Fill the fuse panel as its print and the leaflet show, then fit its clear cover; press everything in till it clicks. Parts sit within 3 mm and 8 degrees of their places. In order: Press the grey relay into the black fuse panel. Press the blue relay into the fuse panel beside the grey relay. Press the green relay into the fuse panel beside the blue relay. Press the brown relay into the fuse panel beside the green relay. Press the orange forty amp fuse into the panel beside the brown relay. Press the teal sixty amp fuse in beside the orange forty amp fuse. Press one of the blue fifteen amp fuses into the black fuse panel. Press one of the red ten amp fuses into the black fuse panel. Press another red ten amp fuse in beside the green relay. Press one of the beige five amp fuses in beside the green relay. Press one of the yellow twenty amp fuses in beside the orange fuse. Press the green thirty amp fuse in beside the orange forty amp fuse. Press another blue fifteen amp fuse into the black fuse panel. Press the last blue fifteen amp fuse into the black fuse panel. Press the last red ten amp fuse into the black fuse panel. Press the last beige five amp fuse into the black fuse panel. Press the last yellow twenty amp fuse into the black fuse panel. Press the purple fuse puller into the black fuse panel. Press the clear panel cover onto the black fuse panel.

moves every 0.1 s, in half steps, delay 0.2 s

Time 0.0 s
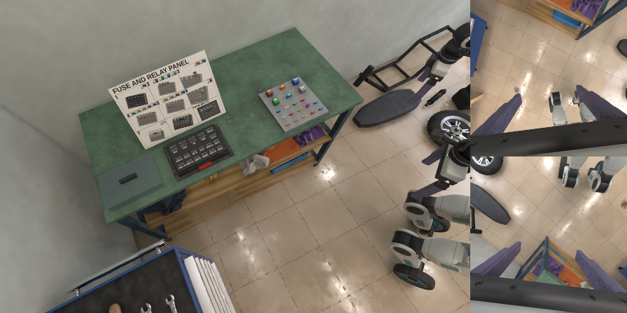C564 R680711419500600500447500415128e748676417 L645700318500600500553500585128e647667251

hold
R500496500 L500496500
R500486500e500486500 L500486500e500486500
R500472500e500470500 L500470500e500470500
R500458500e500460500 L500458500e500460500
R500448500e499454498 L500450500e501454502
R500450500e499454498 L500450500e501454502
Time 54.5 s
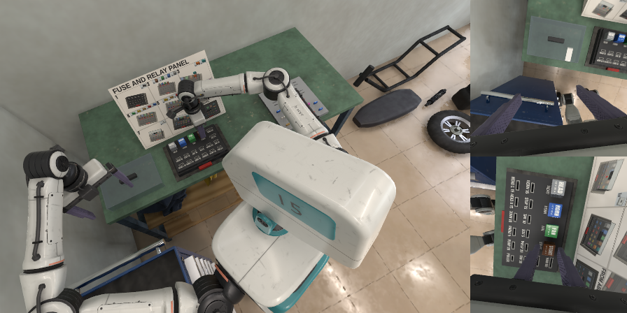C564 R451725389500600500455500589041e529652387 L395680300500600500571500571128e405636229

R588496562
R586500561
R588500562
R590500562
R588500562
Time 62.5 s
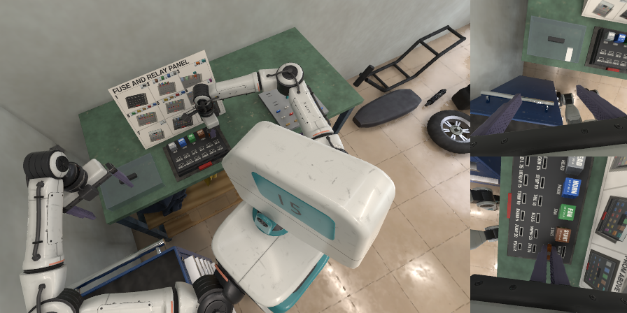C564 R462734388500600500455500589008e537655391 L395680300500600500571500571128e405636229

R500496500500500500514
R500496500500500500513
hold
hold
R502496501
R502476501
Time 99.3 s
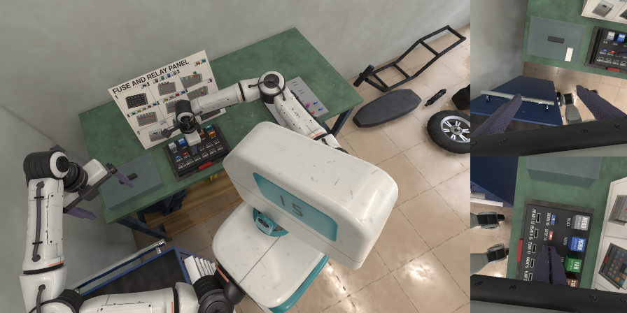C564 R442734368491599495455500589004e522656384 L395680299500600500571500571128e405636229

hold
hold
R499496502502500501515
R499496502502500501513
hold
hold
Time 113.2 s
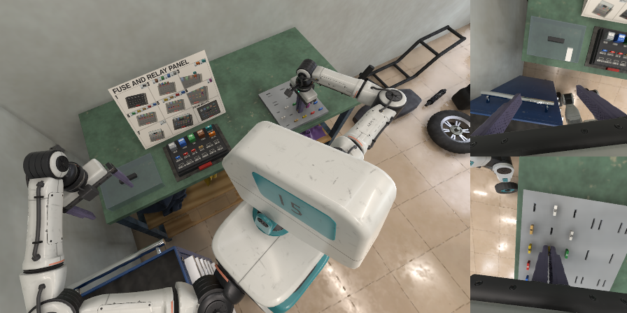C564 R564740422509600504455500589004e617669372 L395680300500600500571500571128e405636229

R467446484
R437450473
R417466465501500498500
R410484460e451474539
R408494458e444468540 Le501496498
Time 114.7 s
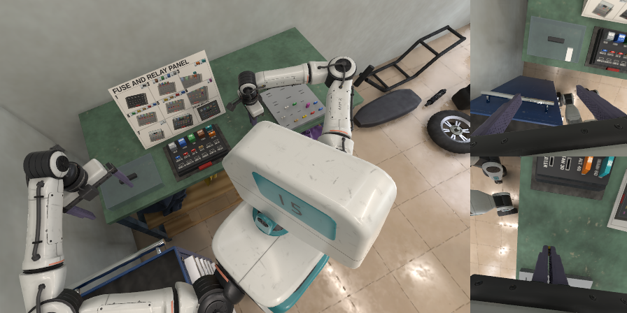C564 R504728396510599505455500589004e569652394 L395680300500600500571500571128e405635229

R408500460e404488492
R408498460e408494487
R408500460e408496481
R408502460
R412502461
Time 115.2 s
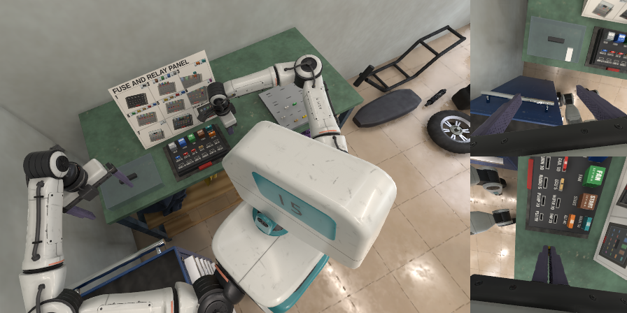C564 R478728385510599505455500589004e542650392 L395680300500600500571500571128e405635229

R428508468
R450512479
R474508490
hold
R500500500
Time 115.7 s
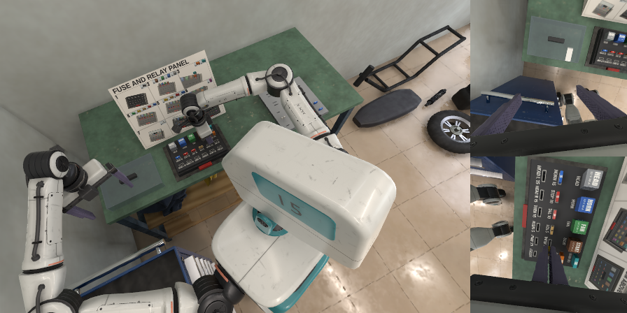C564 R459729377510599505455500589004e526651386 L395680300500600500571500571128e405635229

hold
R500502500
R500508500
R502516501
R501520502
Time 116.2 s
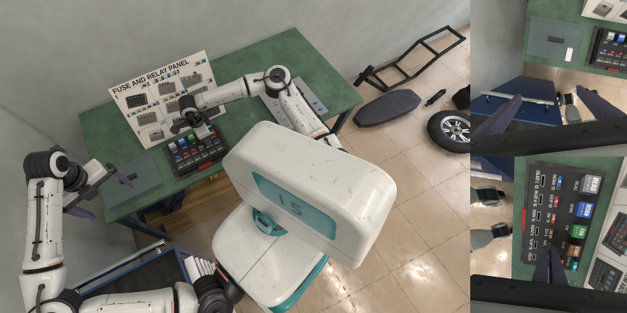C564 R459730376509599505455500589004e526652386 L395680300500600500571500571128e405635229

R499518502
R500518500
R500520500
hold
hold
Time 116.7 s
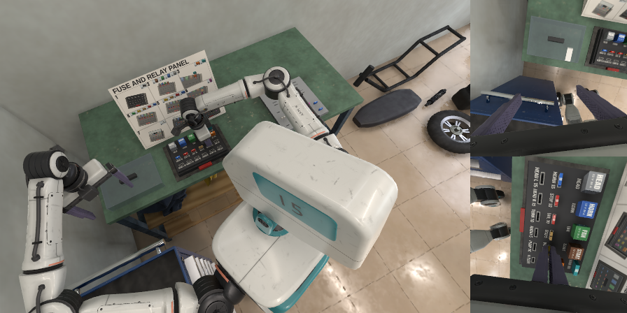C564 R459734376509599505455500589004e525654386 L395680299500600500571500571128e405635229

R502504501
R502496501
hold
R500496500
hold
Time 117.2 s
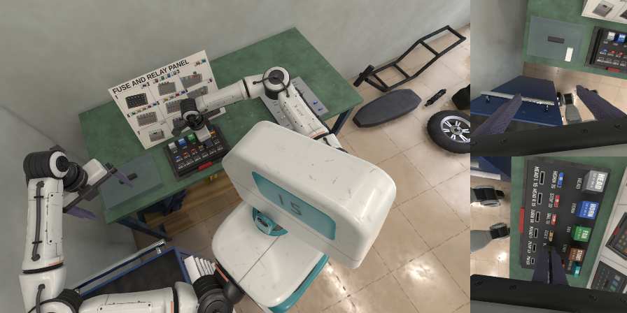C564 R459734376509599505455500589004e526654386 L395680300500600500571500571128e405635229

hold
R500496500500500500515
R500496500500500500513
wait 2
R502496501
R505480504
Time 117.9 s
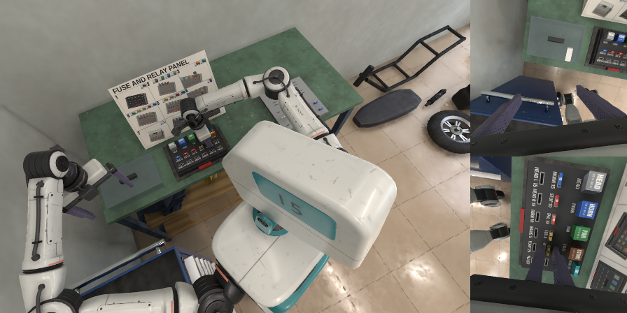C564 R459733376509599505455500589017e526653386 L395680300500600500571500571128e405635229

R514462508
R541466523499500502500
R570482538499500504500
R588494549496500505500
R589498550497500503500e601498526
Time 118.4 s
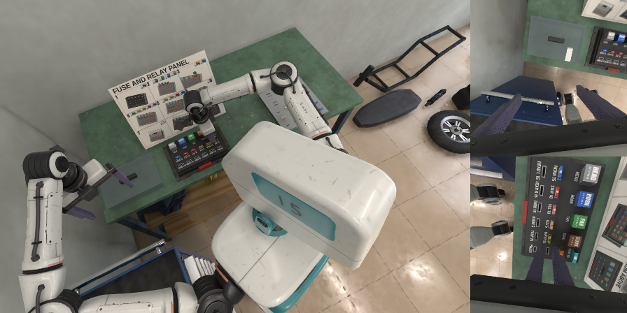C564 R470727383507600504455499589017e536650390 L395680300500600500571500571128e405635229

R590500548497500503500e601500518
R588500547497500503500e601506512
R589500550497500503500e601512505
R589500550497500503500e599516498
R589500550497500503500e595514491
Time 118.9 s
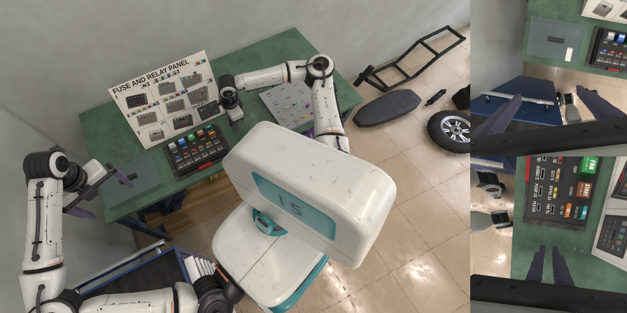C564 R492726395502600502455500589017e565652395 L395680300500600500571500571128e405635229

R590502548
R590500548499500504500
R589500550499500504500
R589500550497502503500
R588500549497502503500
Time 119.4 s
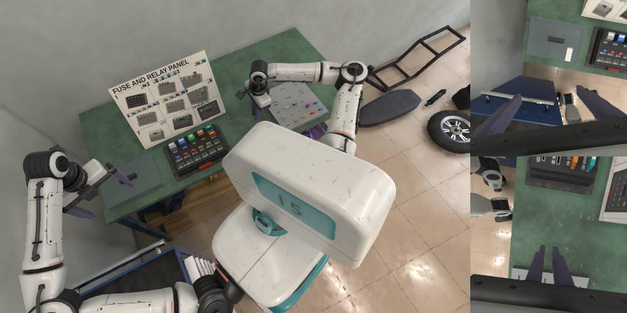C564 R519727409497600499455499589017e591657390 L395680300500600500571500571128e405635229

R588500549497500503500
R589502550
R589504550499500502500
R588508549499500504500
R584518546497500503500
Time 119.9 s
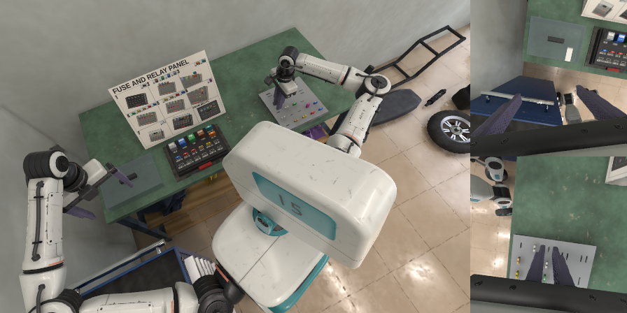C564 R543727423493600497455500589017e607664381 L395680300500600500571500571128e405635229

R577528542497500503500
R557534532
R536538519
R516524509
hold
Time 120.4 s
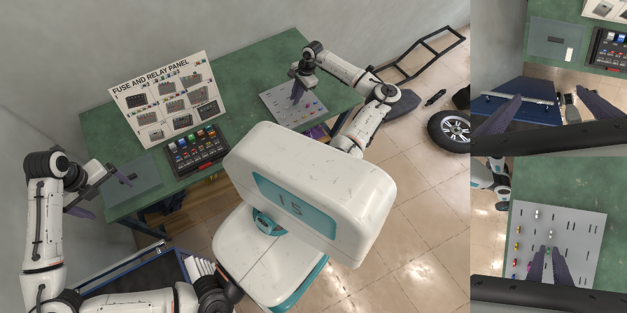C564 R559734431491599495455500589017e613667376 L395680300500600500571500571128e405635229

hold
hold
hold
R500518500
R500532500
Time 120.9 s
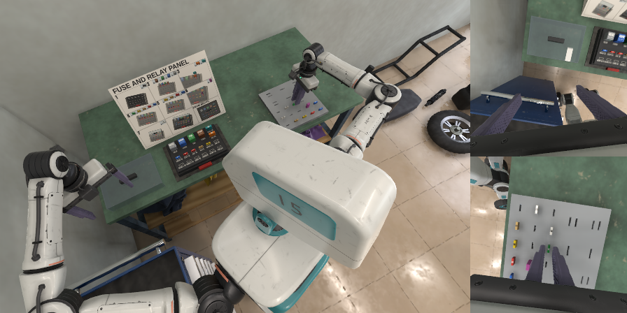C564 R559736431491600496455500589017e613667376 L395680300500600500571500571128e405635229

R500526500
R498512501
hold
R500502500
R500500500502500501483
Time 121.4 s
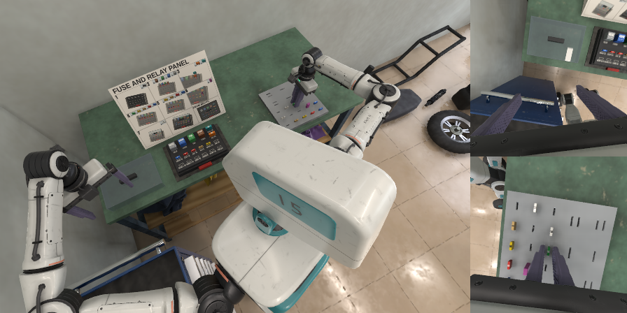C564 R559740431491600495455500589017e613667377 L395680300500600500571500571128e405635229

hold
R500500500
hold
hold
hold
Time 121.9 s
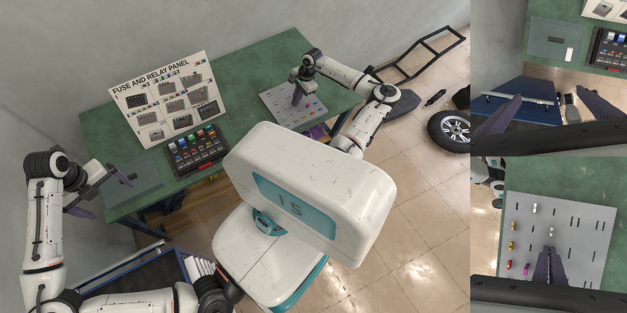C564 R559740431491600496455499589004e613667376 L395680300500600500571500571128e405635229

R500496500
R498476499
R491454495
R468446482
R439450465498500499500
R421466456
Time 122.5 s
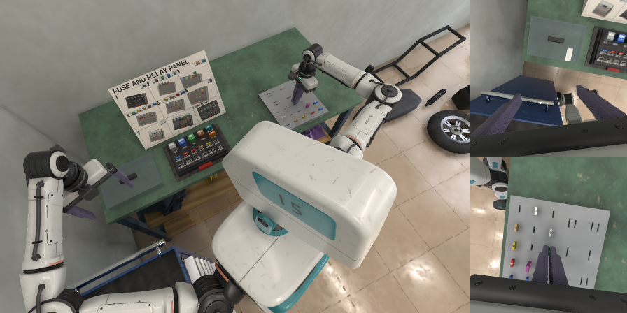C564 R556732429491600497455499589004e613667376 L395680300500600500571500571128e405635229

R412484451
R409494450e463482525
R409498450e459478525
R409500450e454478528
R409500450e445480529
